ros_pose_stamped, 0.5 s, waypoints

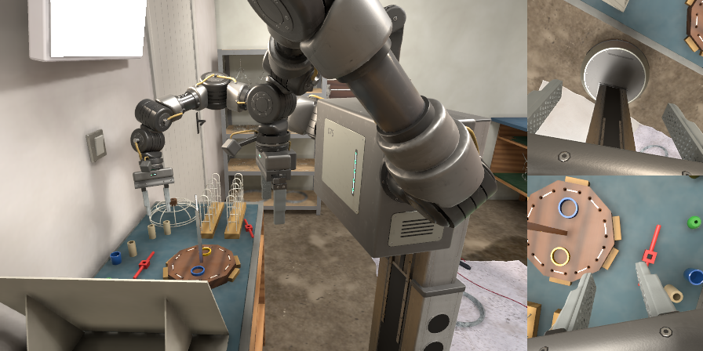R 584 -262 1020, -6 29 -95, 98 20 0, 45. L 309 72 1160, 0 0 -100, 0 -100 0, 110. Base. Camera 441 682 1451, -17 -92 -34, -98 19 -1
right_pose: {position: {x: 0.5837, y: -0.2617, z: 1.0196}, orientation: {x: -0.625, y: -0.765, z: -0.095, w: 0.119}}
right_gripper: {position: 0.0450}
left_pose: {position: {x: 0.3086, y: 0.0721, z: 1.1605}, orientation: {x: 1.000, y: 0.001, z: 0.000, w: 0.001}}
left_gripper: {position: 0.1100}
base: {forward: 0.0000, left: 0.0000, turn_left: 0.000}

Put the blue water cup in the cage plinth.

right_pose: {position: {x: 0.6880, y: -0.2866, z: 0.9555}, orientation: {x: -0.811, y: -0.543, z: -0.181, w: 0.119}}
left_pose: {position: {x: 0.3086, y: 0.0722, z: 1.1604}, orientation: {x: 1.000, y: 0.001, z: 0.000, w: 0.001}}
